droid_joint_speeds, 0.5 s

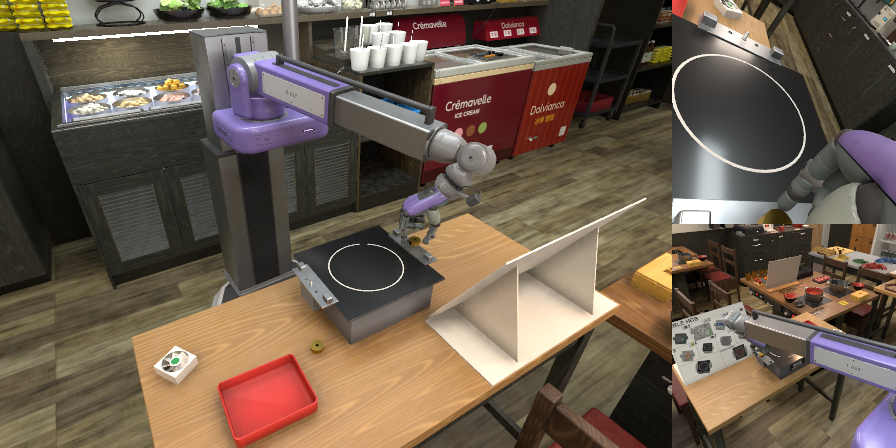R joints -13 85 261 -24 -113 137, 715 66 117, 1 0 -100, -62 -79 0, 18, tips 15 22 122, 15 73 123, 7 36 86, -8 32 78, -18 32 71. Torso joints 706. Base. Camera 1265 -534 668, -70 47 -54, 56 83 0

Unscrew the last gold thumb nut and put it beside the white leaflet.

[0.00, 0.00, -0.002, -0.01, 0.01, -0.01, 0.90, 0.000, 0.015, 0.000, 0.000, -0.006, 0.001, 0.000, 0.000, 0.000, 0.000, 0.000, 0.000, 0.000, 0.000, 0.000, 0.000, 0.000, 0.000, 0.000]
